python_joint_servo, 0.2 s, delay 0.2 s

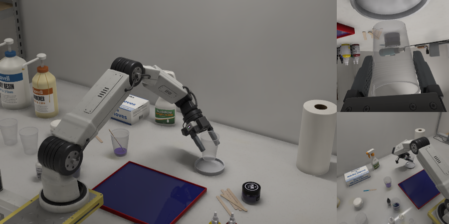R joints 4 57 71 -49 76 -51, 629 -180 93, -26 -72 -65, 94 -34 0, 56. Camera -836 -909 1035, 76 46 -45, 52 -85 1
arm.servo_j([0.077, 1.004, 1.237, -0.863, 1.324, -0.890])
arm.gripper.move(0.056)

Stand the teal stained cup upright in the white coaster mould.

arm.servo_j([0.076, 1.085, 1.174, -0.865, 1.322, -0.874])
arm.gripper.move(0.054)
